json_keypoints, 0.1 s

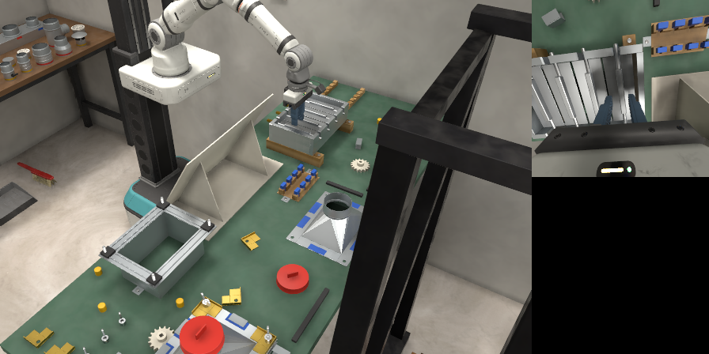R 725 -60 131, 2 1 -100, 4 -100 -1, 28. Base. Camera 1487 -1244 1051, -46 61 -64, 80 60 -1
{"arm": {"points": [723.3, -61.1, 251.1, 724.1, -36.0, 131.3, 726.1, -84.2, 130.9]}, "base": [0.0, 0.0, 0.000]}

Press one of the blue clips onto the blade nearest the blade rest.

{"arm": {"points": [707.3, -54.2, 286.2, 716.9, -26.6, 167.3, 713.8, -74.8, 165.7]}}
